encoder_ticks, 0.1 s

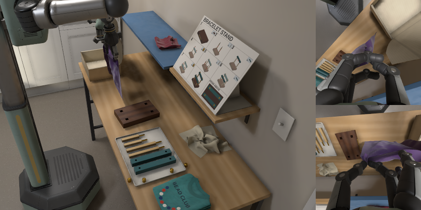R joints 102 27 -106 121 -77 -3 92, 445 -92 328, 11 -2 -99, -2 100 -2, 1, tips 0 -12 145, 23 77 145, 0 6 145, -23 77 145. L joints 104 30 -109 121 -71 2 45, 444 106 330, 5 -6 -100, 70 72 0, 1, tips 0 9 144, 23 18 115, 0 -9 146, -23 18 115. Torso joints 933. Base. Camera 82 -1495 1113, 33 72 -61, 92 -39 3
3203,2353,847,3427,1170,2012,3098,1,0,-12,145,23,77,145,0,6,145,-23,77,145,3235,2394,811,3421,1240,2067,2558,1,0,9,144,23,18,115,0,-9,146,-23,18,115,933,0,0,2048

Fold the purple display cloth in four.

3203,2352,847,3427,1170,2012,3098,0,0,-5,141,23,77,145,0,-3,141,-23,77,145,3235,2394,811,3422,1240,2066,2558,0,0,6,143,23,19,115,0,-3,143,-23,19,115,933,0,0,2049
